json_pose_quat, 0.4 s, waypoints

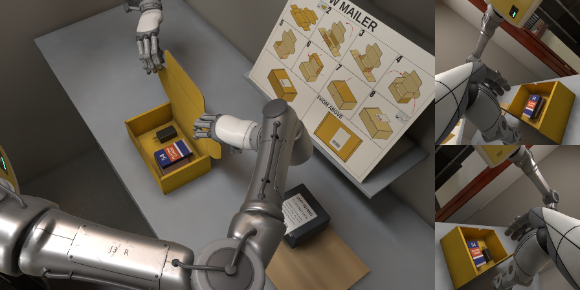R 563 -175 997, -1 51 -86, -54 72 43, 78, tips 11 3 134, 25 97 136, 7 97 135, -11 98 131. L 583 161 997, -7 -50 -86, 62 66 -43, 74, tips 11 -6 134, 25 -96 135, 6 -96 135, -11 -97 131. Base. Camera 258 -652 1772, 32 49 -81, 82 -57 -2
{"right": {"position": [0.563, -0.175, 0.997], "rotation": [0.069, -0.275, 0.925, 0.254], "gripper": 0.078, "thumb": [0.011, 0.003, 0.134], "index": [0.025, 0.097, 0.136], "middle": [0.007, 0.097, 0.135], "ring": [-0.011, 0.098, 0.131]}, "left": {"position": [0.583, 0.161, 0.997], "rotation": [0.055, 0.324, 0.909, -0.257], "gripper": 0.074, "thumb": [0.011, -0.006, 0.134], "index": [0.025, -0.096, 0.135], "middle": [0.006, -0.096, 0.135], "ring": [-0.011, -0.097, 0.131]}, "base": [0.000, 0.000, 0.000]}

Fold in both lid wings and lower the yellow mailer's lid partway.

{"right": {"position": [0.561, -0.145, 0.997], "rotation": [0.086, -0.212, 0.942, 0.245], "gripper": 0.074, "middle": [0.006, 0.097, 0.135], "ring": [-0.011, 0.098, 0.132]}, "left": {"position": [0.577, 0.131, 0.997], "rotation": [0.071, 0.263, 0.929, -0.252], "gripper": 0.075, "thumb": [0.012, -0.006, 0.134], "middle": [0.006, -0.097, 0.135]}}
